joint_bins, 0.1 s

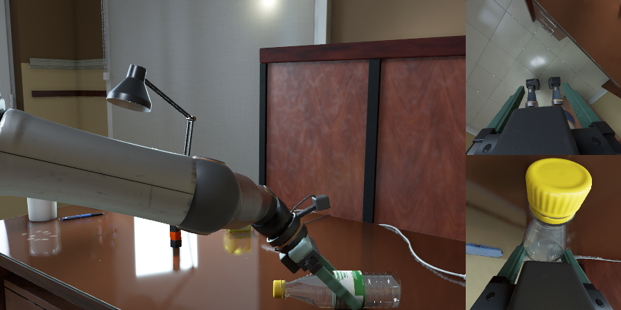R joints 29 71 -39 59 33 -71 -86, 349 -772 774, -9 -70 -71, 99 -13 0, 59. L joints 114 1 -75 68 -72 112 -106, 410 -24 1110, 0 0 -100, 0 -100 0, 80. Torso joints 274. Camera -397 -487 1138, 98 -11 -15, -11 -99 0

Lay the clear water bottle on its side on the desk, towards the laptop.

129 127 128 128 127 127 128 255 128 128 128 128 128 128 128 255 128
